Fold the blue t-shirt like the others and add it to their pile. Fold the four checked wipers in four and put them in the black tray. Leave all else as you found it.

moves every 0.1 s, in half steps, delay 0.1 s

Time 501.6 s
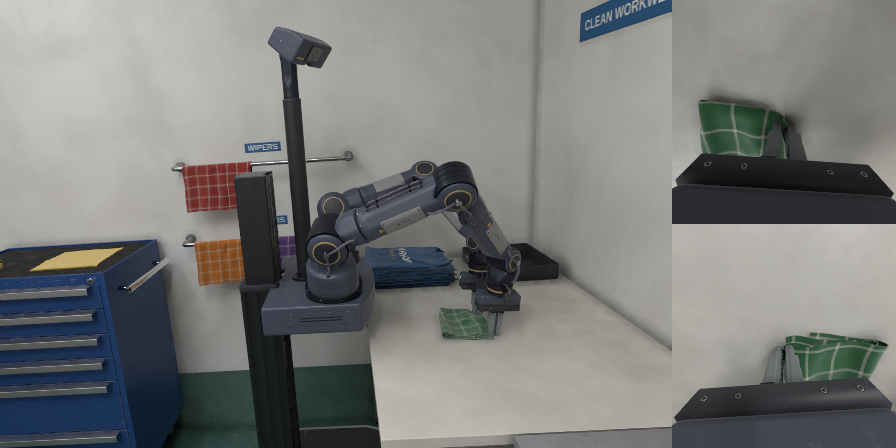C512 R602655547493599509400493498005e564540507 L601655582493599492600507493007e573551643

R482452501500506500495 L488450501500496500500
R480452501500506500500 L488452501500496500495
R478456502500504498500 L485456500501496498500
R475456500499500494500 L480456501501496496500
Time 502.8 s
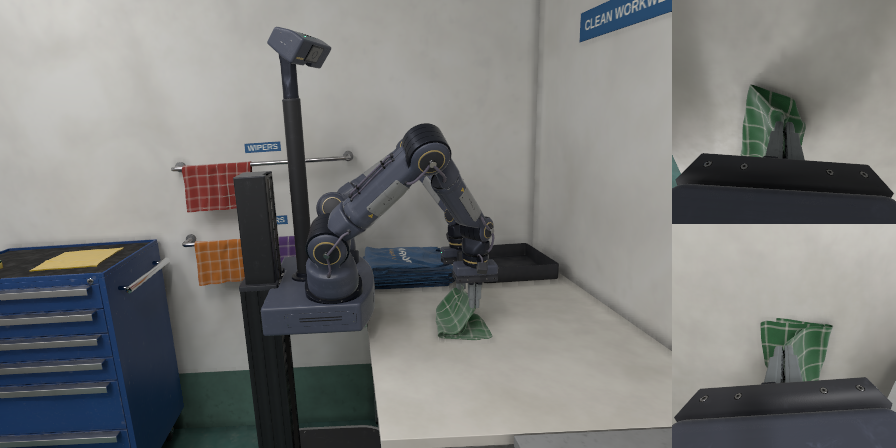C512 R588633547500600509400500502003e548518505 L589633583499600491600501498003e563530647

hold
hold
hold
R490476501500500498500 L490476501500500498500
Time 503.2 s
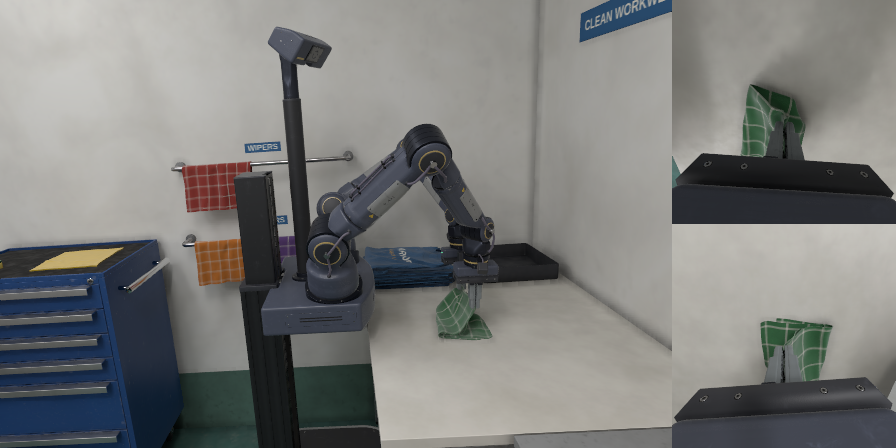C512 R588633547500600509400500502003e548518505 L589633583499600491600501498003e564530647

R480454503499500496500 L482454501501500496500e480472511
R476444502499500494500 L476444502500498494500
R478448504500500494500 L478448502500498494500
R478448504501500496500 L479448499500500494500
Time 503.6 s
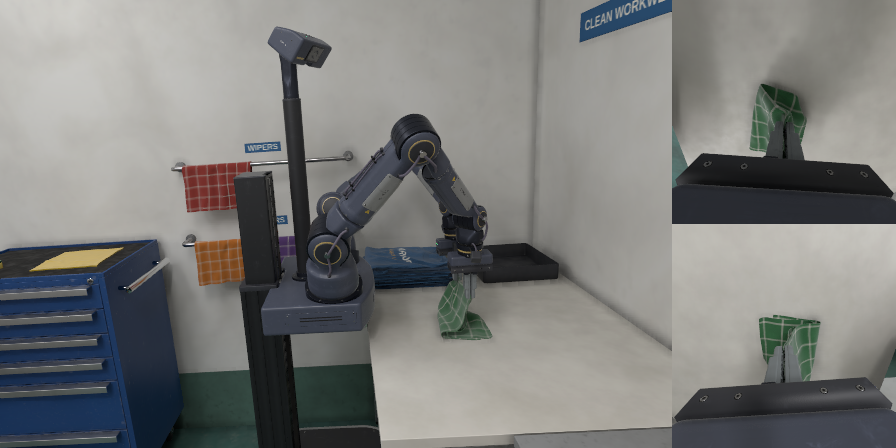C512 R584623548504600508400504502003e540511504 L585623583503600491600497499003e558522649

R478448502499500496500 L477446500501500496500
R478446502499500496500 L475446500499500496500
R478446502501500496500 L476446502499500496500
R476448502 L478448502501500496500
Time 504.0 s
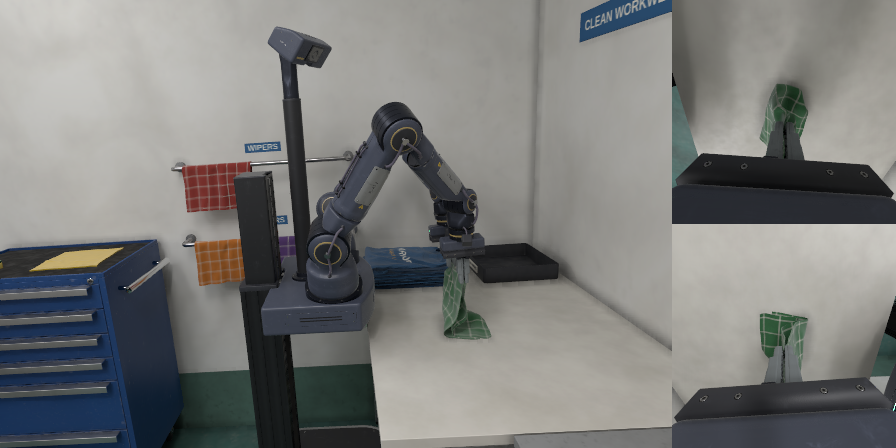C512 R580613548506599508400506502002e532506503 L581613583506599491600494498003e552517651

R476448502500500498500 L477446500
R477446500500500498500 L477448500500500498500
R478446502500500498500 L477448500
R476448502500500498500 L476448502500498498500
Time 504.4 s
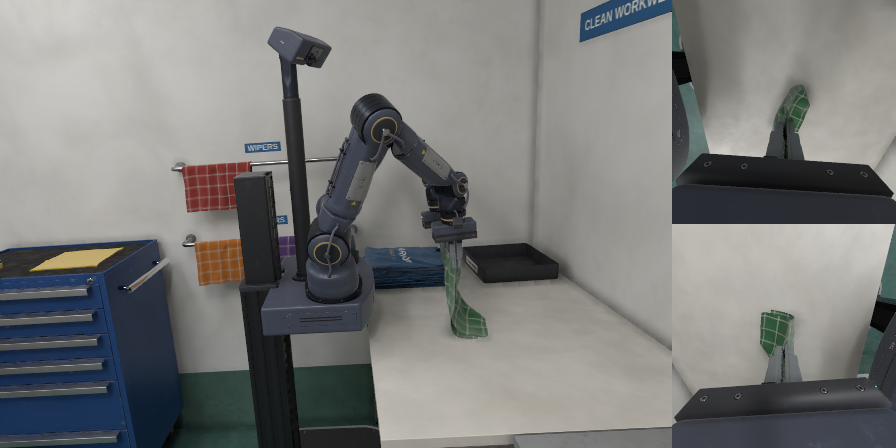C512 R575600548508599508400508502002e518499502 L576600583508599491600491499003e543509653

R476448502499500496500 L475448500
R473448501 L473448501501500498500e470482512
R473450501 L471450501
R469450502 L469450502500500498500
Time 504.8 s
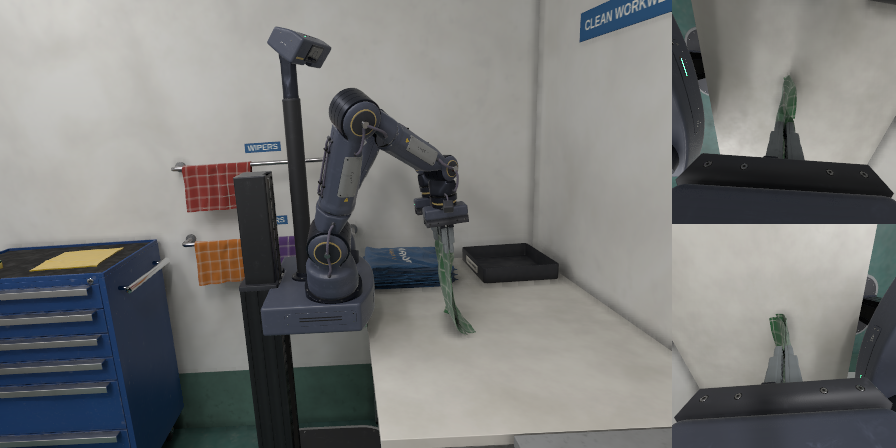C512 R570589548510599508401510502002e507496502 L570589583510599492599490499003e536504655

R468452502 L467452500
R466454503 L465454501
R465458501 L465458501
R477474500 L476474502
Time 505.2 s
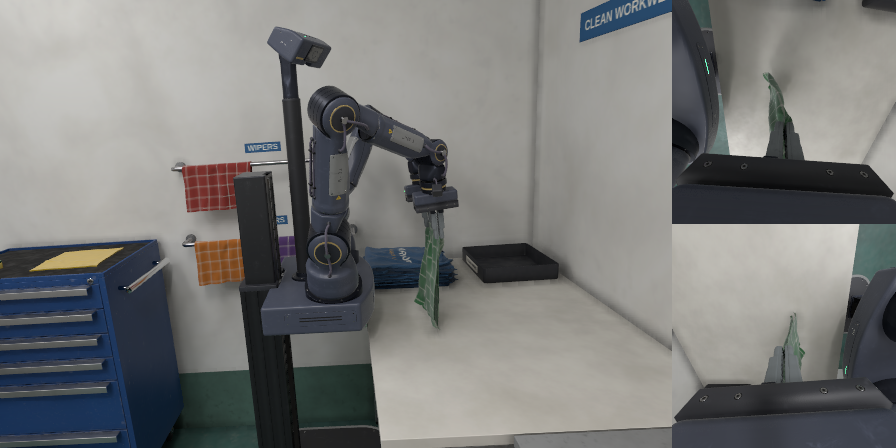C512 R563579548510599508401510502002e495494503 L563579583511599491599489499003e527500657

hold
hold
R499500502
R496498501501502498500
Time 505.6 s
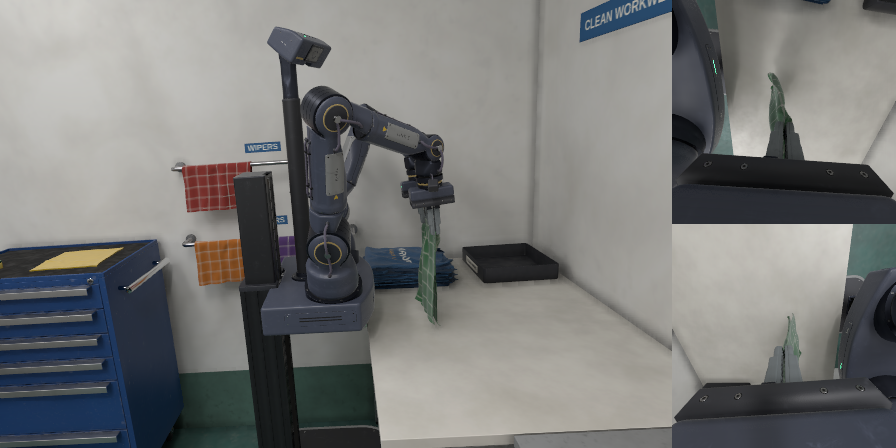C512 R562578548510599508400510502002e495494503 L563578583510599491599490499003e527500657

hold
hold
hold
hold
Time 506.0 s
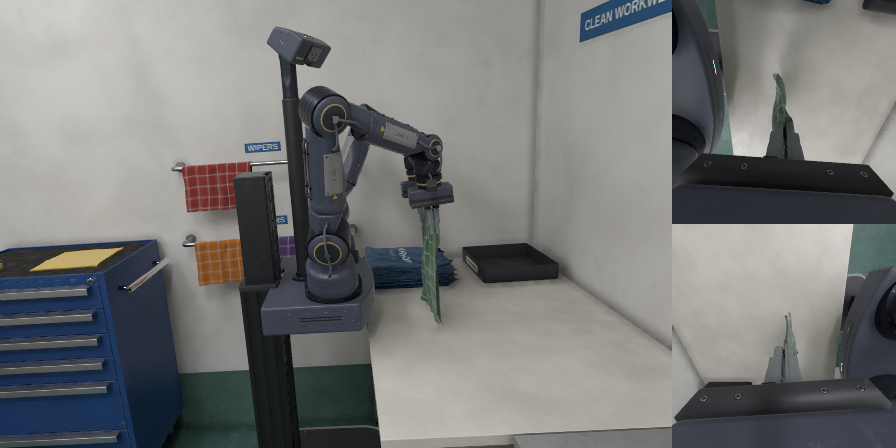C512 R562578548511599509401510503002e494494503 L562578583510599491599490499003e527500657

hold
hold
hold
hold
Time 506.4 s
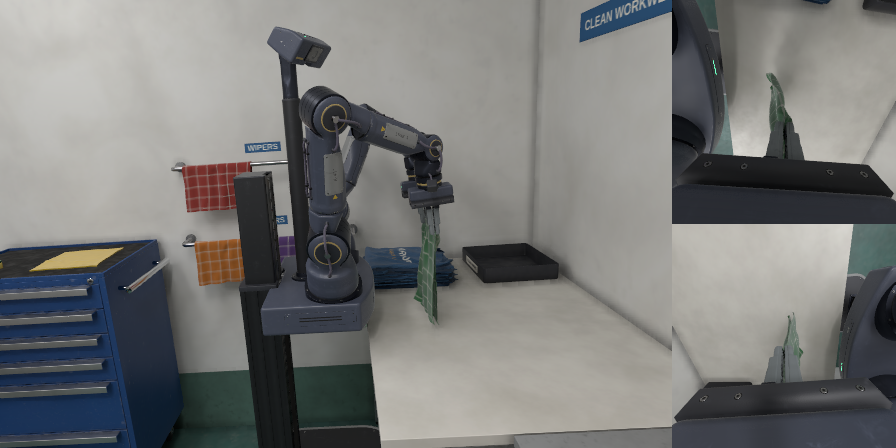C512 R562578548511599509401510503002e494494503 L562578583510599491599490499003e527500657

hold
hold
hold
hold
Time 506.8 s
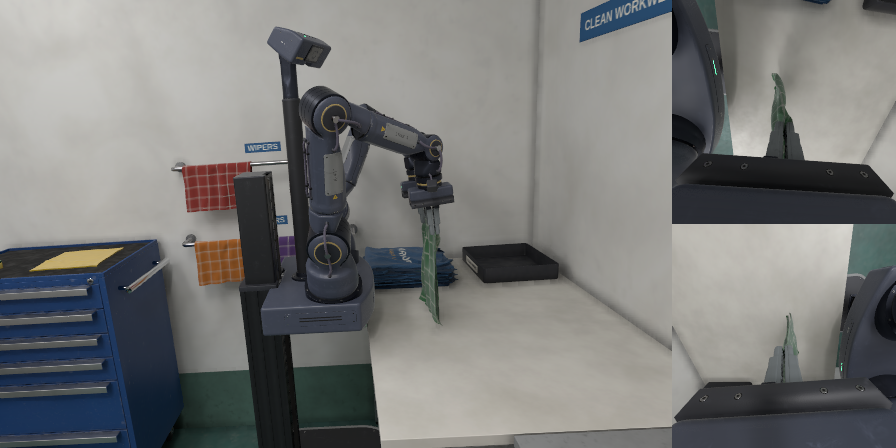C512 R562578548511599508401510503002e494494503 L562578583510599491599490499003e527500657

hold
hold
hold
hold
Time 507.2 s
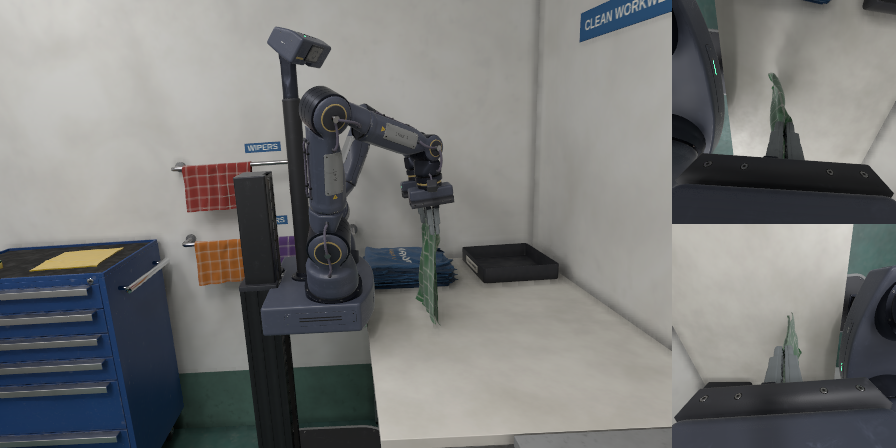C512 R562578548511599508401510503002e494494503 L562578583510599491599490499003e527500657

hold
hold
hold
hold
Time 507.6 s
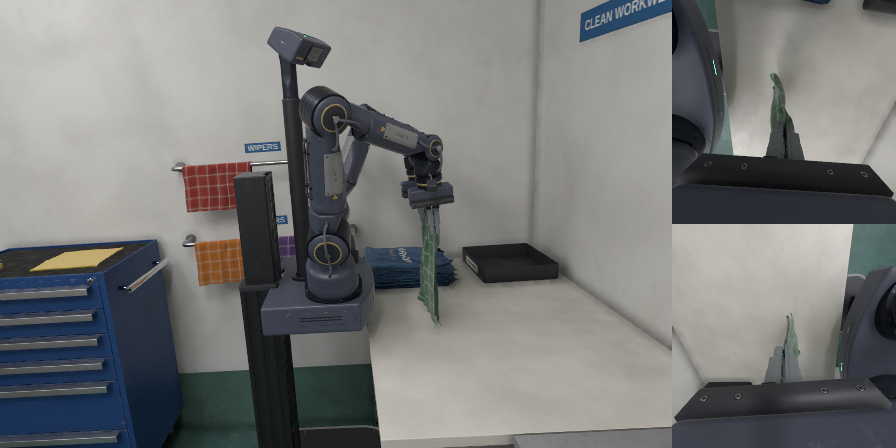C512 R562578548511599508401510503002e494494503 L562578583510599491599490499003e527500657

hold
hold
hold
hold
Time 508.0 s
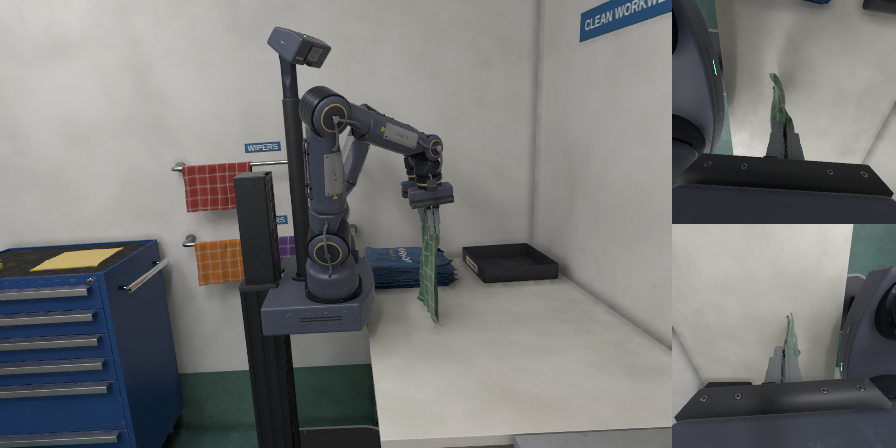C512 R562578548511599508401510503002e494494503 L562578583510599491599490499003e527500657

hold
hold
hold
hold
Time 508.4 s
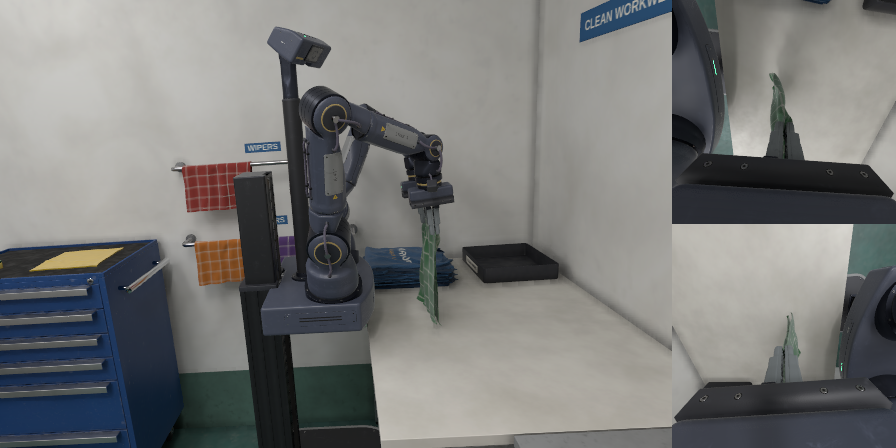C512 R562578548511599508401510503002e494494503 L562578583510599491599490499003e527500657

R500502500 L500502500
R510516499 L511516501
R523532500 L523530502
R531540500 L531538500
R533538500 L533536500500500498500
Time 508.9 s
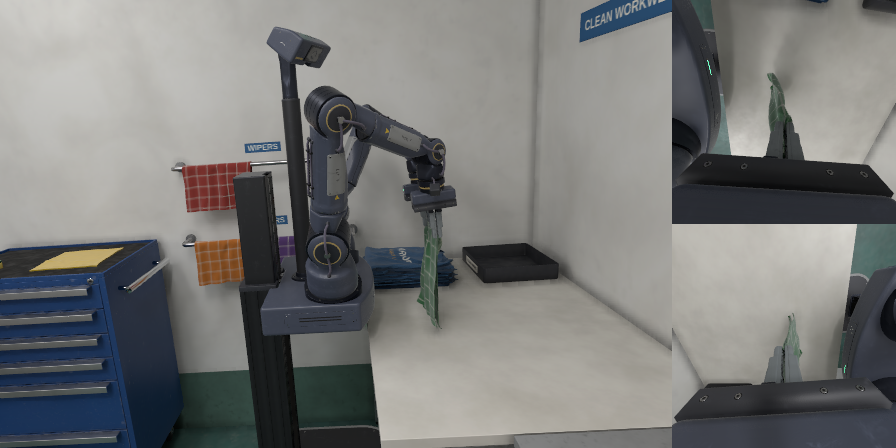C512 R564582548510599508401510503002e498495503 L565582583510599491599490499003e529501657

R533534500500500498500 L533534500
R535530499499500496500 L535532501499500496500
R537528499 L539528500
R539528500499500496500 L541526500501500496500
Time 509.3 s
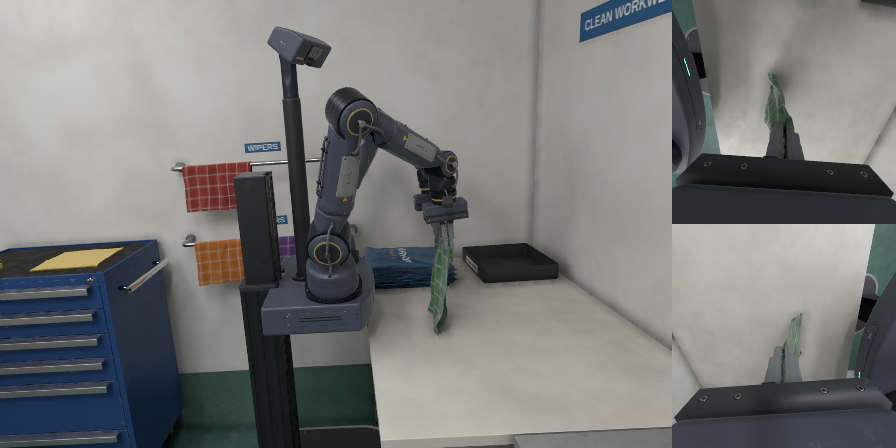C512 R573590548511599508401511503002e511497503 L574590583511599491599489499003e538505655

R541528500 L541528500
R541528500501500496500 L541528500499500496500
R541528498501500496500 L541528500499500496500
R539530498499500496500 L539530500e531524494
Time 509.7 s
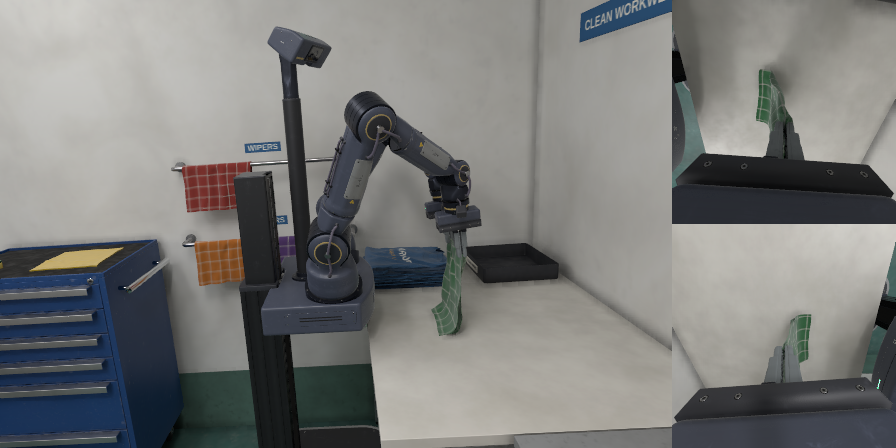C512 R583597548513599508401513503002e521500503 L583597583513599491599487499003e544510653

R539530500499500496500 L537530501501500496500e531526494
R537532501 L537532501
R537530499501500496500 L535532499499498496500
R535532499 L537532499
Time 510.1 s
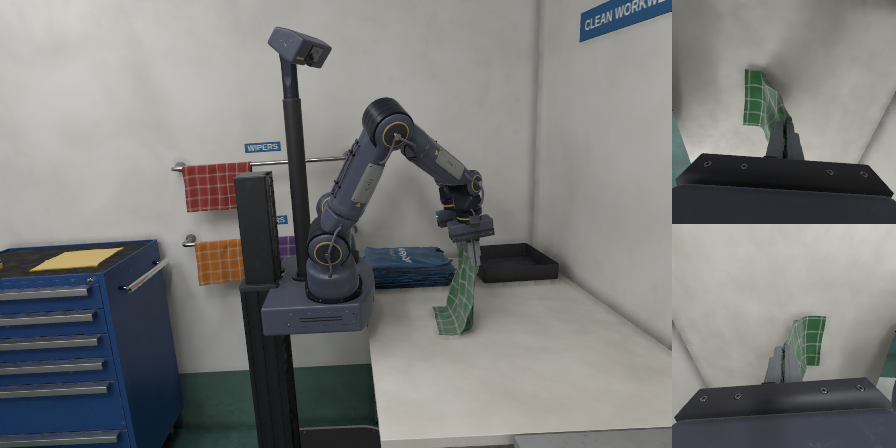C512 R591604548515599508401514502002e530505504 L592604583515599492599485499003e551515651

R535534499499502496500 L535532499499500496500
R535536499499502496500 L535534499501500496500
R533536500499500496500 L533536500501500496500
R533536500501500496500 L535536499499500496500
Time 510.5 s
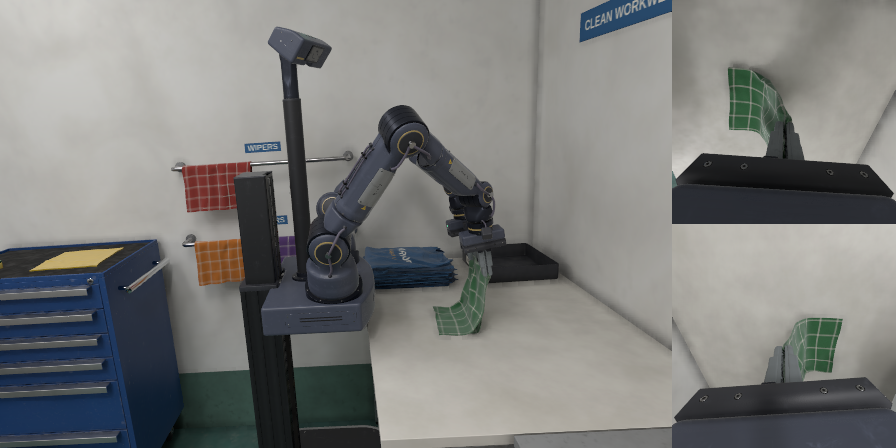C512 R598611548517598508401516503002e536508505 L599610582517598491599483499003e555519649

R533538500500500494500 L533538502499500494500
R531540498e535528501 L529540501499500494500
R515538500500500494500e528522503 L516538500500500492500
R500536500499502490500e515510509 L500536500500498492500
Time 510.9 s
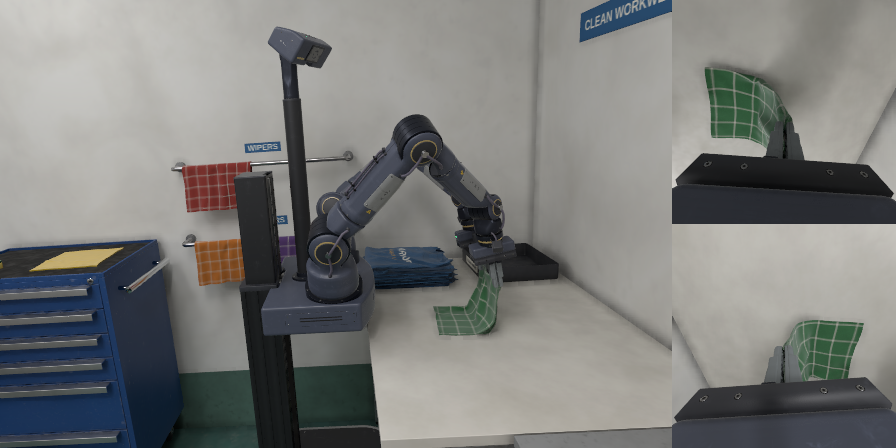C512 R606620547520598508402519503002e545515506 L607620582520598491598480500003e560525646

R480534501499502488500e504496517 L478534502499498490500
R463532501499500488500 L464532503501500487500
R457528501499500488500 L457530503500500485500
R459526500499502488500 L457528501499498488500
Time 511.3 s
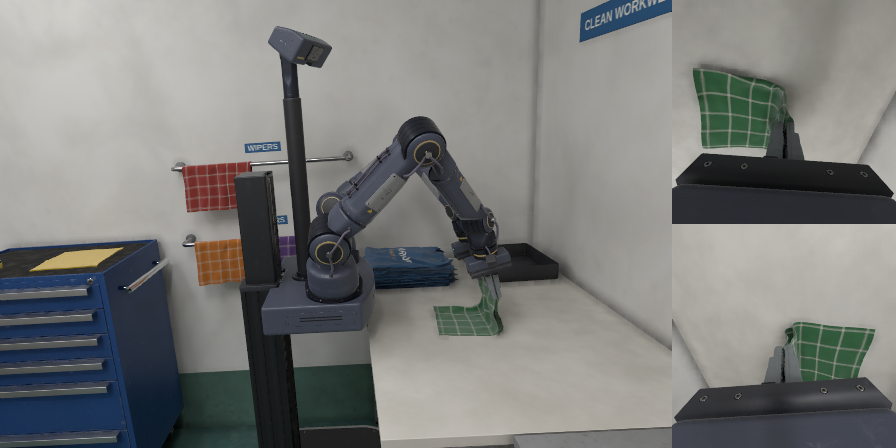C512 R603627548527596508404526504002e545513509 L604627582527596491596473500003e560523644

R465520501499502488500 L465520501499498490500e495492481
R471518501499502488500 L469516502499500490500
R473514501499500490500e494482582 L472514503499500490500
R467514498499500494500e499494535 L474512503500498492500
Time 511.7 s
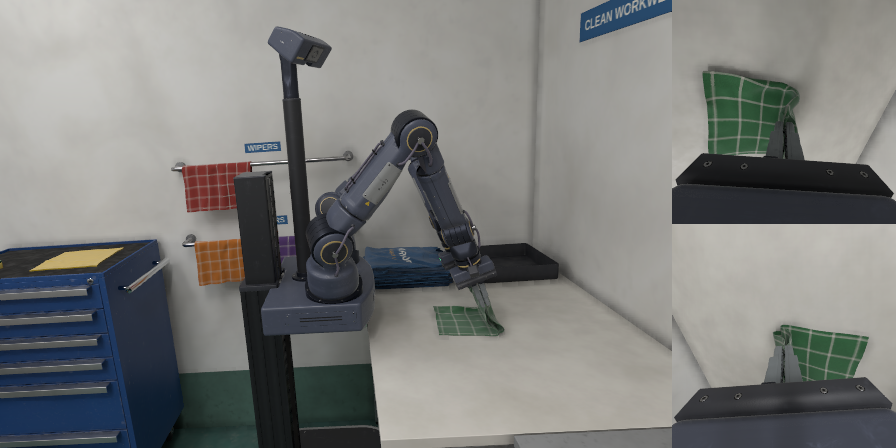C512 R595633548536593507407536504002e543508527 L595632582536593491593464501003e558520638

R468512498499502494500e507508480 L473510501500498492500
R475510500500502492500e511516448 L473510501502500491500
R482506501502502491500e511518448 L478508502500500494500
R488502503 L486504502
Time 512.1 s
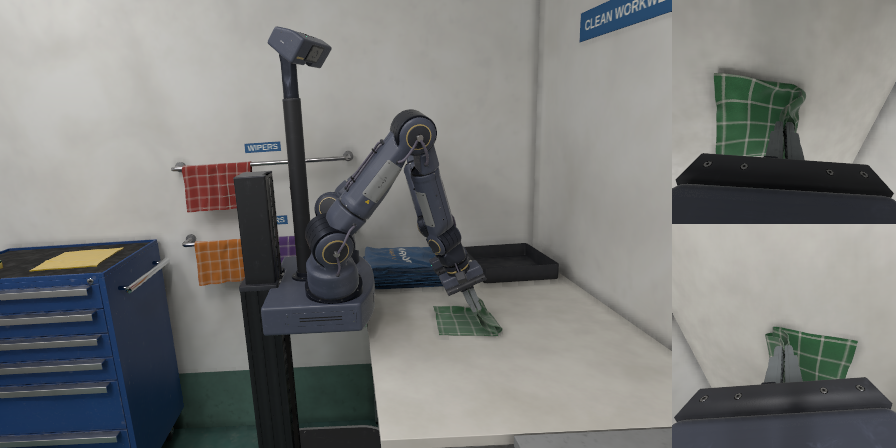C512 R589635548540591507409540505002e545510519 L590635583541591491591459501003e558520635

L494500501500500498500
R498498500500500498500
hold
hold
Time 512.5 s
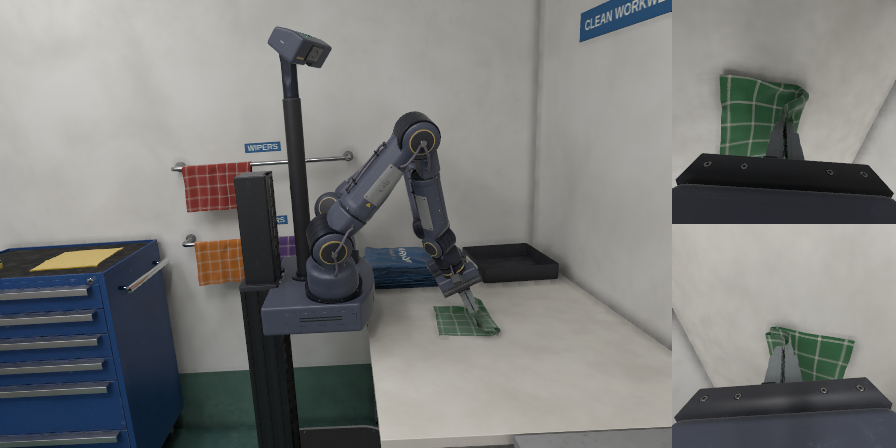C512 R588636548542590507409542505002e545511518 L589635583542590491591458502003e558520635

hold
hold
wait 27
R486506508499502496500 L488504509500500494500
R473510517500504492500 L477510516499502490500
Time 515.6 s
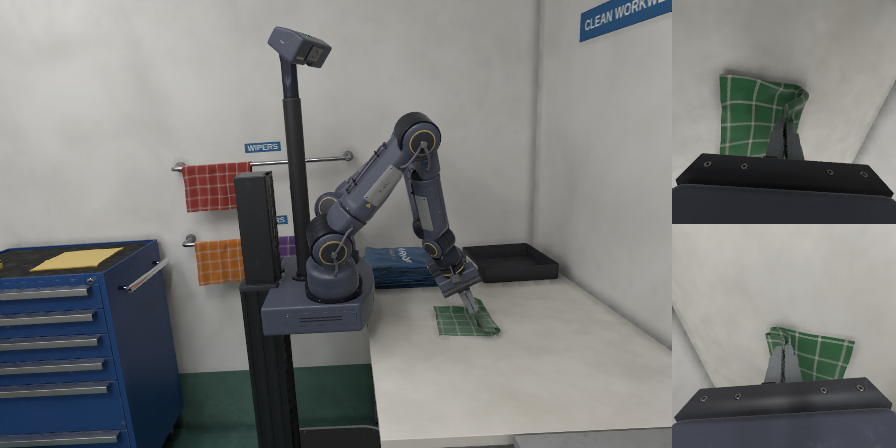C512 R588636548543590507410542505002e545511518 L589635583543590491590457502003e558520635

R468514521499504488500 L472516520499502490500
R470514518499504488500 L473516517499502490500
R469516516499504490500 L475518515501502489500
R470518512501506489500 L476518512501502489500
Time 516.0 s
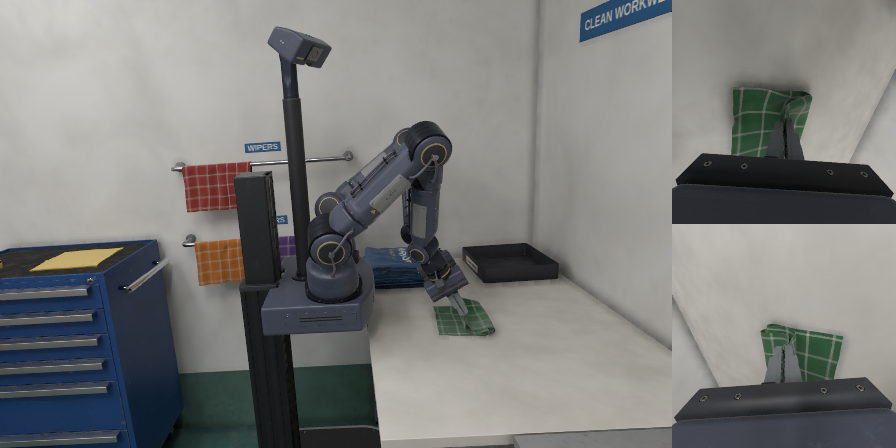C512 R581639552550586505414550508002e552519515 L583639587550586490586450500003e561524635

R472520511501506487500 L476520510499502490500
R472522511499504488500 L475522508499504490500
R473522509499504490500 L475522508499502490500
R473524507499504490500 L475524508499502490500
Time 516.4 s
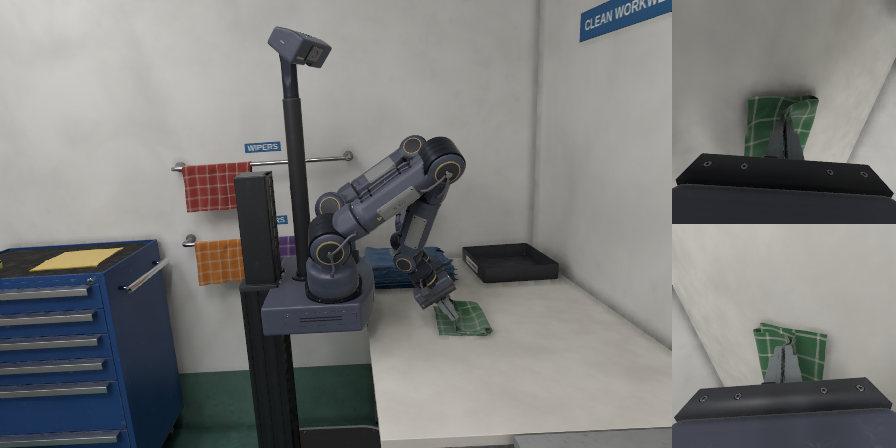C512 R575644554557582503418557511002e561529517 L578644589556582489583444498003e566531634

R474528505499502490500 L477528506499502490500
R476526504499502490500 L480528503499502490500
R484516502 L486516502
L494504501499500496500
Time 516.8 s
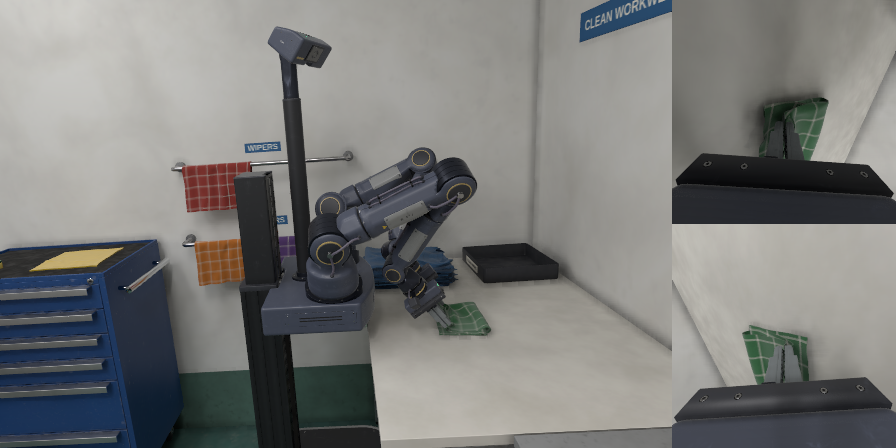C512 R571649555562579502422561513002e567539521 L574649589560579488579439498003e570539631

R498500500
hold
hold
R498498500
R500496500500500500510 L500496500500500500510
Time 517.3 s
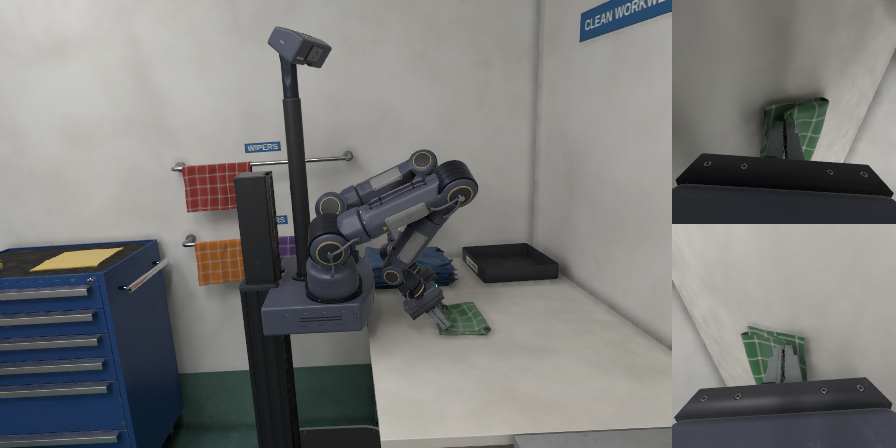C512 R571650555562578502422561513002e567541521 L574650589561578488579438498003e570541630

R504494499 L504494501500500500509
R508494498500500500521 L508492500500500500521
R508492498 L508492500
R506492499500500500516 L506492500500500500523
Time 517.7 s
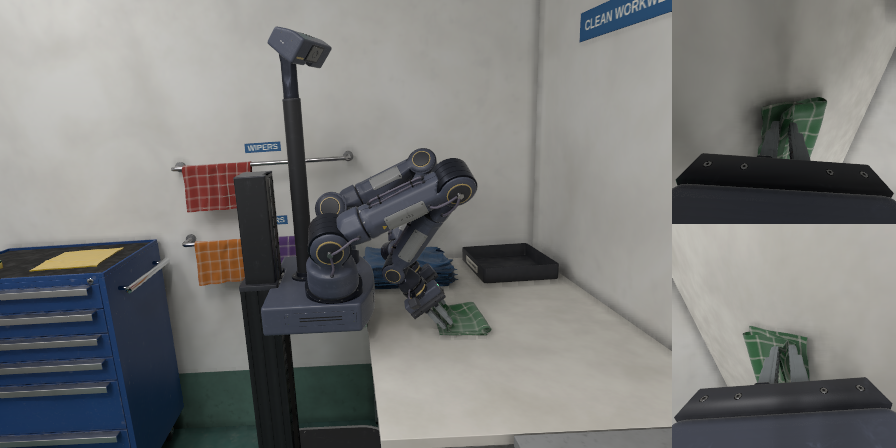C512 R572649555562579502422561513023e566539520 L576648589561578488579438498013e570539631

R506492500 L506492500
R506492500 L506492500
hold
hold
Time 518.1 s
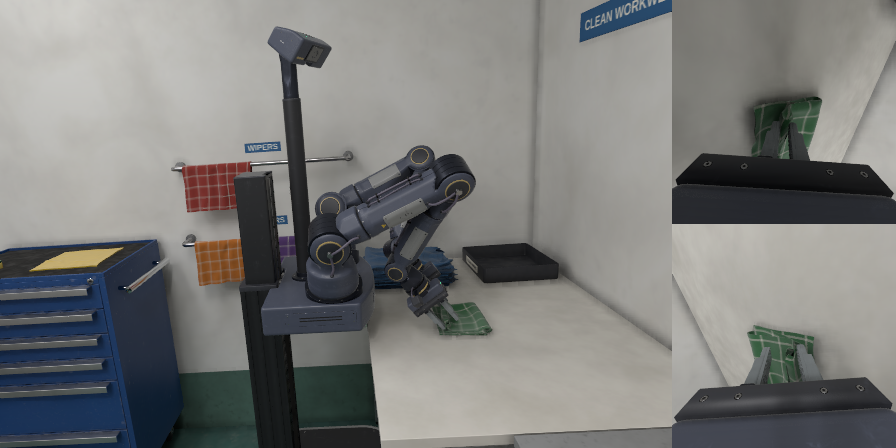C512 R574647555562579502422561513036e565537520 L577647589561578488579439498012e569537632

hold
R492484500 L492484500
R481456499 L480456503
R475440500 L474440505
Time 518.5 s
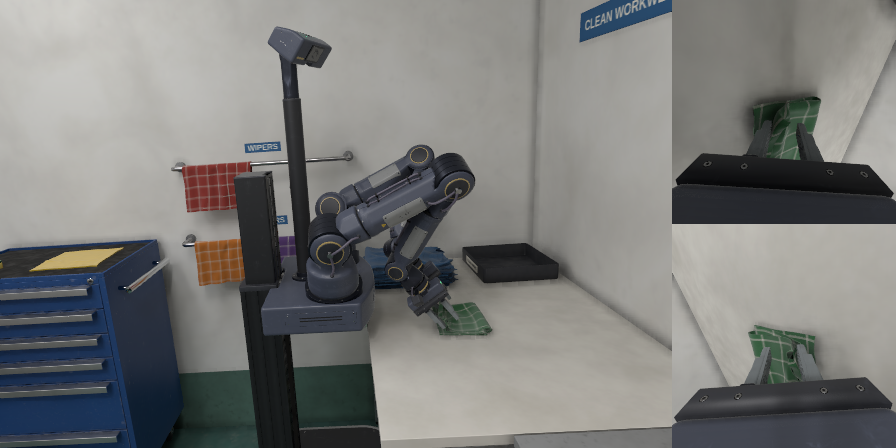C512 R573645554562579502422561513036e563532519 L576645590561578488579439498036e567533633

R477442500 L478442504e463438509
R486460502499500504500 L486460503501500504500e466450511
R494480500499498511500 L493480504501500510500e473462517
R498494500501498518500 L499494502501500518500
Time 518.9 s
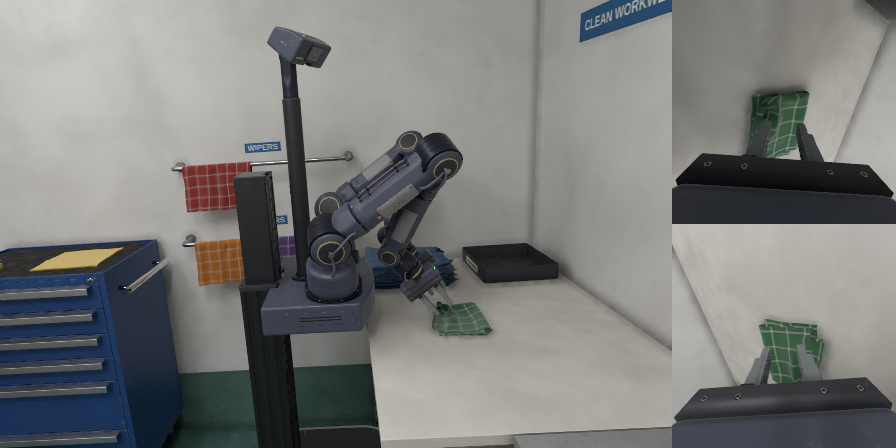C512 R569635554561579502421560512036e556523518 L573635590560579488579439498036e561524635

R504502501502496524500 L504502501502500524500
R511504501501496527503 L508504500503500528503
R516504500501496529500 L515504500502498531500
R521504503502494531500e470466520 L520504499501498529500
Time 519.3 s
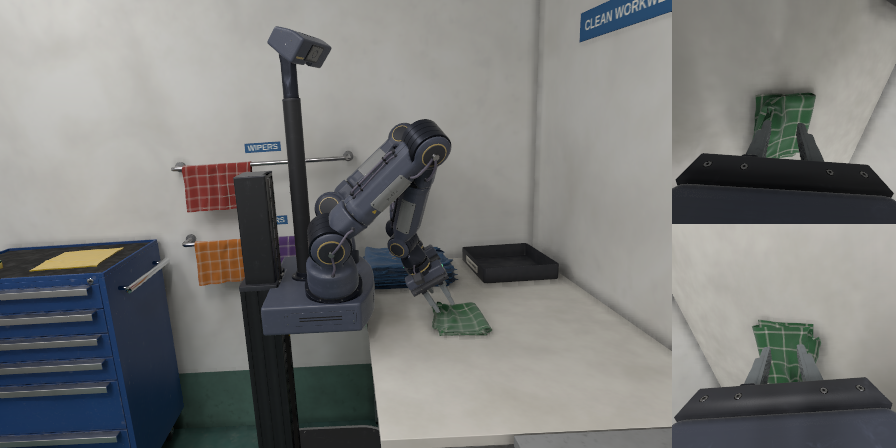C512 R570635554547588503412547510036e549515515 L573635591546588489588453497036e556518638

R525504502501494527500e481476530 L525504500500500525500
R532502504502496524504e494492518 L527504499500500525500
R540504504502496522500e513514486 L532504498500500525500
R544508503502496524500 L536506497502500524500
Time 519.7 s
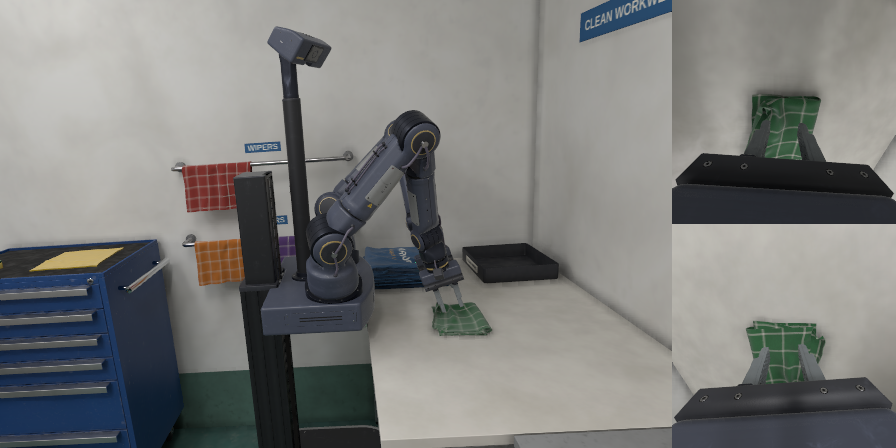C512 R576636555529596505404528508040e545510519 L579636590528595490596472498039e554515640

R548512500501494527500 L545510497503500526500
R554512503501494529500 L553512497501500529503
R563514504503494528500 L561514497501500529500
R571516504503494528500 L567516495501502529500
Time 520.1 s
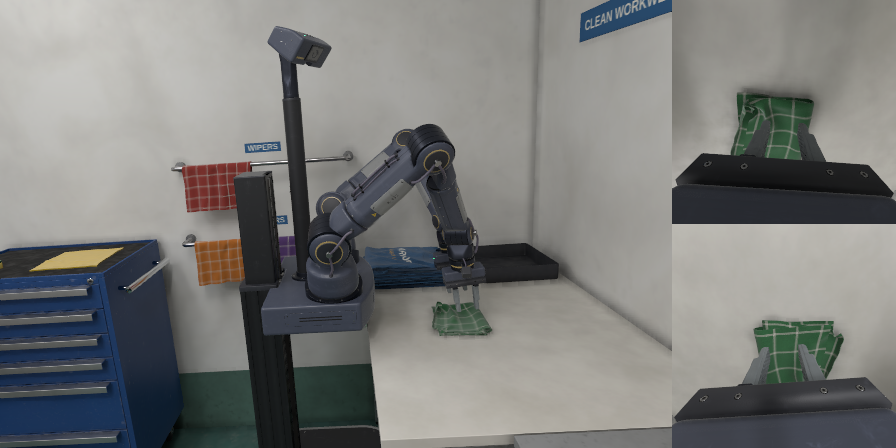C512 R589638556507600507400507504040e555525508 L591638590506599491600494498039e563530648

R554512503503496520500 L548512496501502520500
L518506499500500508500
R500498500500500500500
hold
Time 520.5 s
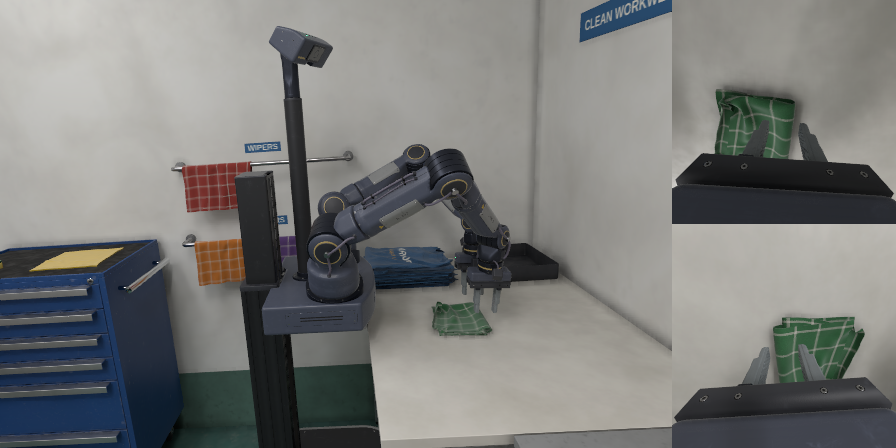C512 R599641556495599509400495502040e560533506 L599641589493599492600506498042e567537648

L500498500
hold
hold
hold
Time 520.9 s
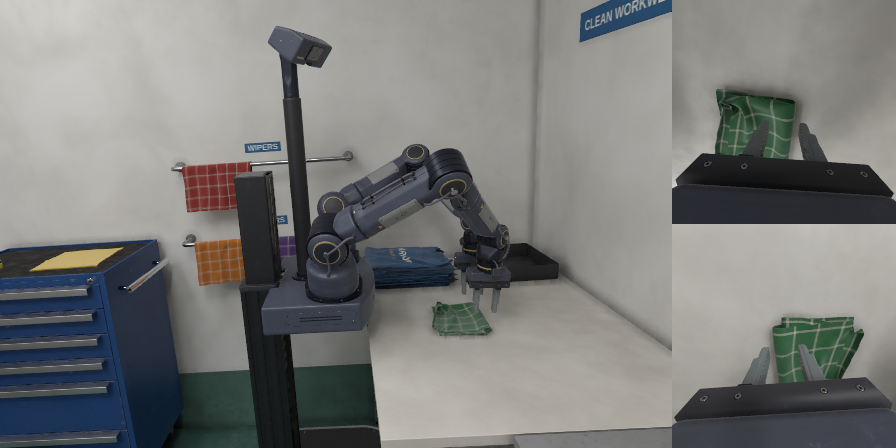C512 R599641556495599509400495502040e560533507 L599641589494599492600506498042e567537648

hold
R500514498498500500503 L500514500
R503528497499498502500 L502530500
R503536497 L502538500
R503536497 L504536499500500500503
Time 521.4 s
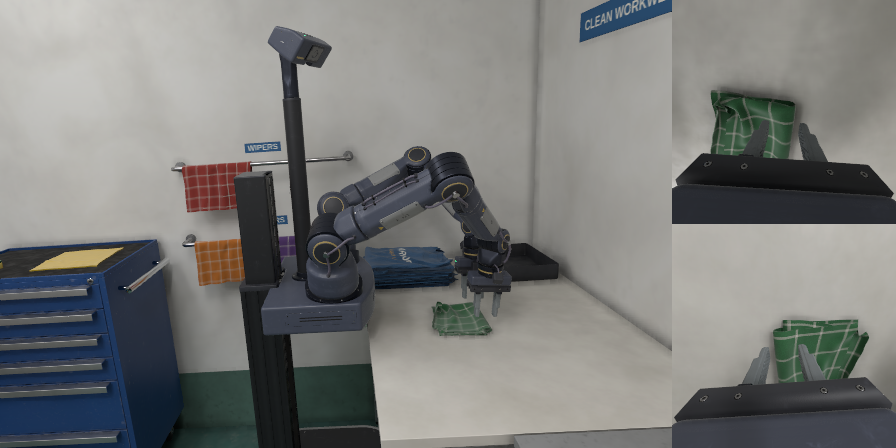C512 R599646556494599508400493501040e562536507 L600646589494599492600506498042e569540646

R501534498500500500500 L502534500
R501532498 L502532500
R502520500 L500520500500500500500
R500506500500500500500 L498506500500500500503
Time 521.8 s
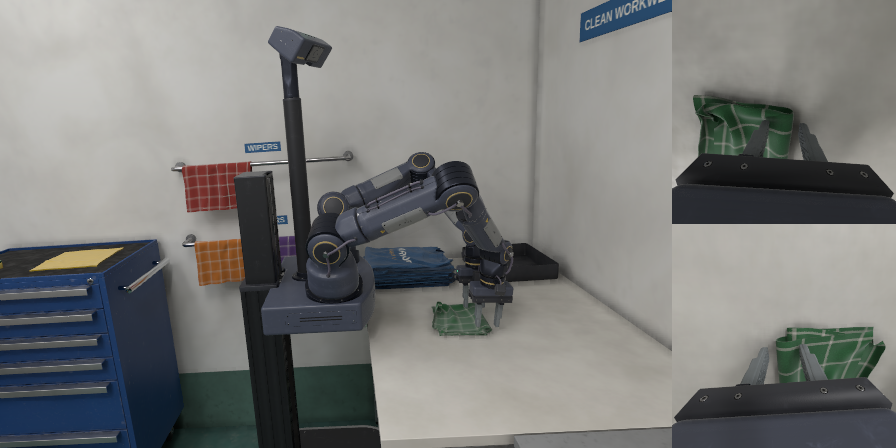C512 R600653555493599508400493501043e564541508 L601653589493599492600506498045e571545645

L498498500
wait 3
L498500500
R498502500 L498502500
R496504501 L498504500
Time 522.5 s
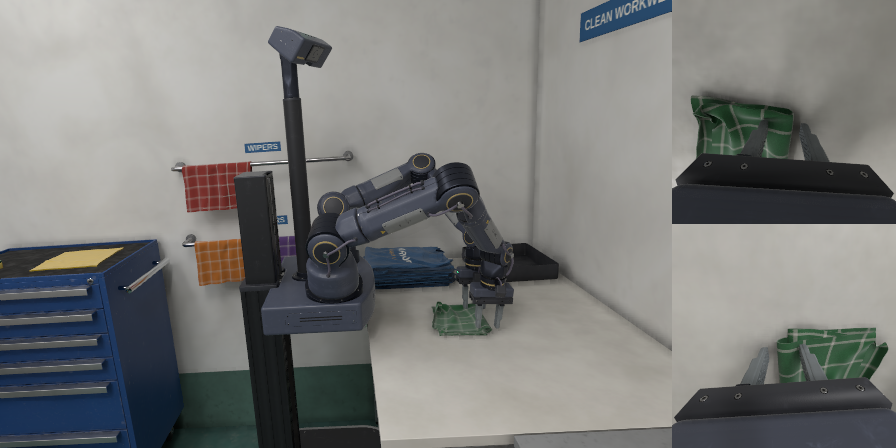C512 R600652555493599508400493501043e564541508 L601653589494599491600506498045e571545645

R496506501 L498504500
R498504500 L498504499
R498504500 L498504499
R498504500 L498504500
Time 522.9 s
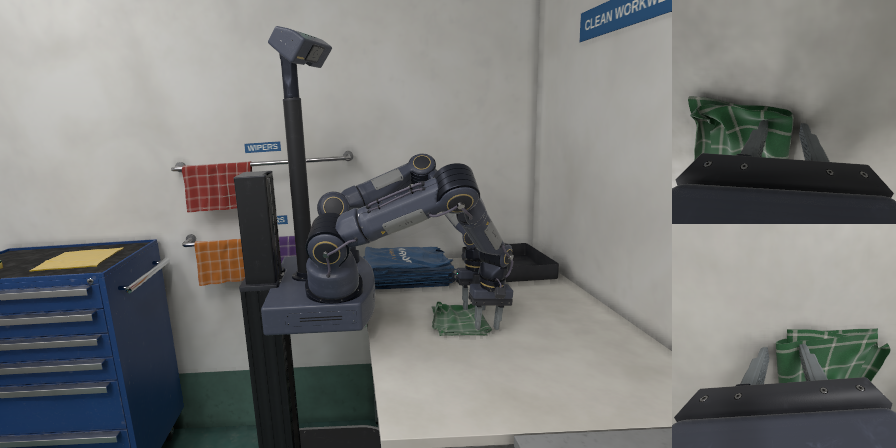C512 R600654555493599508400493501043e565542508 L601654588493599491600506498045e571546645

R499506502 L498506500
R499506502 L498506500
R498504500 L498504500
R496506501500500500494 L496504501500500500493
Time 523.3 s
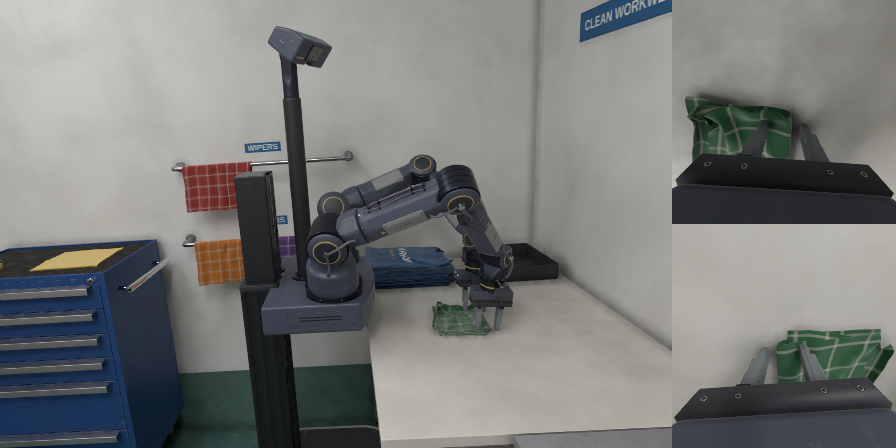C512 R600655555493599508400493501043e565542509 L600655588494599491600506498045e572546644

R494504500 L494504500
R492504500500500500488 L492504500500500500486
R490504501 L490504501
R492504500502500500491 L492504502498502500494
R492504500 L490504501
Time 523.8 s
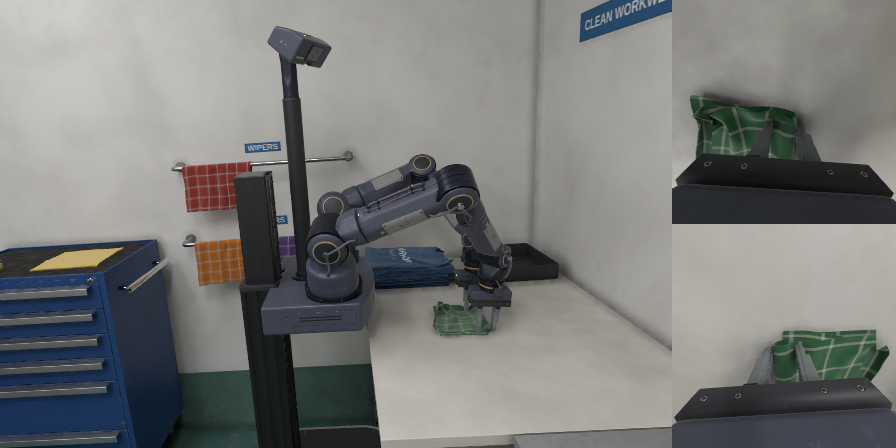C512 R599655555493599508400493501031e565542509 L600655588494599492600506498031e572546644

R492504500500500500493 L490504501500500500492
R490504501 L490504502
R492504500500500498494 L492504502500500500494
R489504499 L490504502
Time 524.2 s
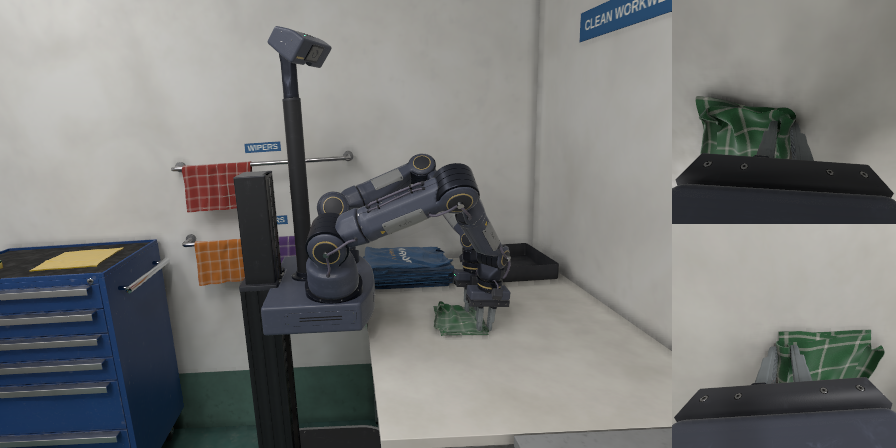C512 R598655556493599508400493501014e565541509 L598655588493599491600507497014e571545645

R489504499500500500494 L490504502500500500494
R489504499 L490504502
R491504498500500500494 L490504502500500500495
R491504498500500500494 L488504503500500500495
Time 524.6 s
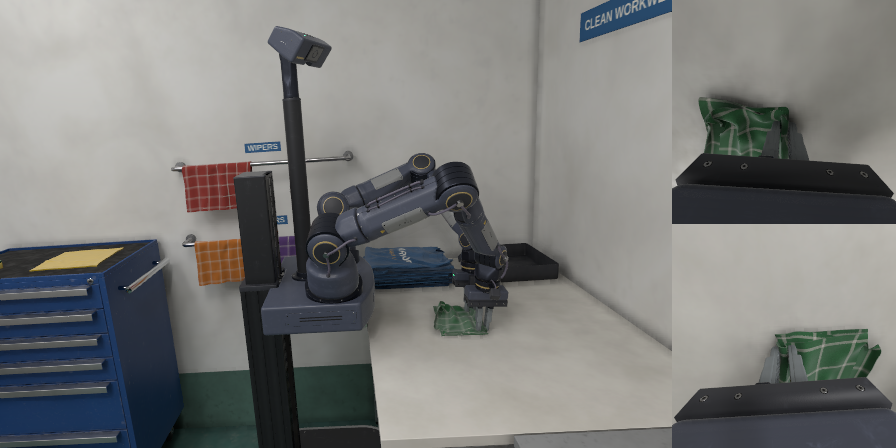C512 R596654556493599508400493501011e564540509 L597655588493599491600507497009e571545645

R492504500500500500495 L491504504502500500495
R494504500500500500495 L495504503502500500495
R494504500500500500495
hold
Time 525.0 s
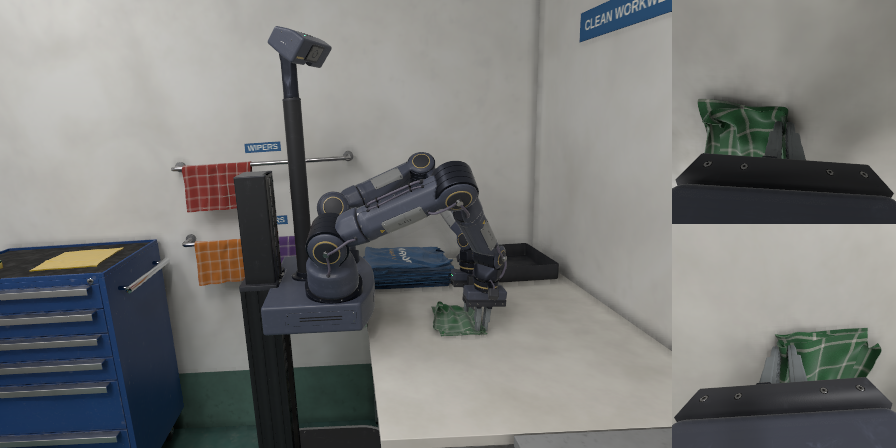C512 R596654556494599508400493501010e564540509 L596655588494599491600506497005e571544644

hold
hold
R491478498501500498500 L488478503500500498500
R485452498501502496500 L482452503501498496500
